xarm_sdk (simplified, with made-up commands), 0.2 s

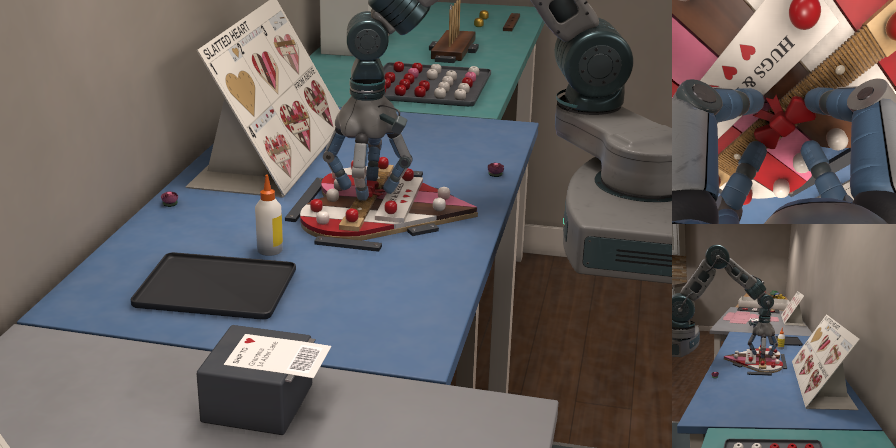R 525 -33 48, 0 0 -100, 100 4 0, 57, tips 0 -38 158, 39 0 157, 0 38 158, -39 0 157. Base. Camera 83 1707 783, 25 -88 -41, -96 -27 -1
arm.set_servo_cartesian([525.4, -33.0, 47.8, 179.9, 0.2, 92.4])
arm.set_gripper_position(303)
arm.move_thumb(0.0, -38.1, 157.5)
arm.move_index(39.0, 0.0, 157.2)
arm.move_middle(0.0, 38.0, 157.6)
arm.move_ring(-38.9, 0.0, 157.1)
base.move(0.0, 0.0, 0.0)

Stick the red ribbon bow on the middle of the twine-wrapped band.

arm.set_servo_cartesian([525.3, -33.3, 46.6, 179.9, 0.2, 92.4])
arm.set_gripper_position(422)
arm.move_thumb(0.0, -50.0, 157.5)
arm.move_index(47.2, 0.0, 157.2)
arm.move_middle(0.0, 50.0, 157.6)
arm.move_ring(-47.9, 0.0, 157.1)
base.move(0.1, 0.0, 0.0)
